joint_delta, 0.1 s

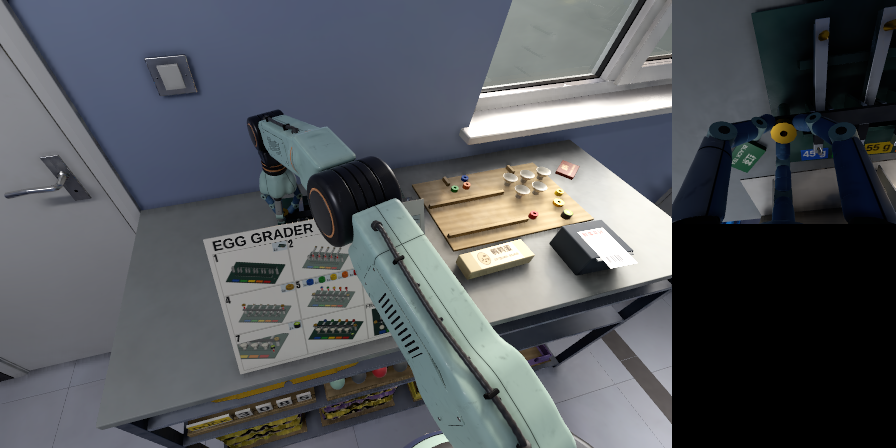R joints -14 64 40 -1 71 147, 670 171 76, 0 0 -100, -67 -74 0, 25, tips 0 -20 146, 17 10 146, -19 10 146. Torso joints 313. Base. Head -15 48. Camera 45 190 704, 65 -17 -74, -26 -97 0

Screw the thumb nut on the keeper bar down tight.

R500499501500499225506t500496500i504501500m497502500 B500500500
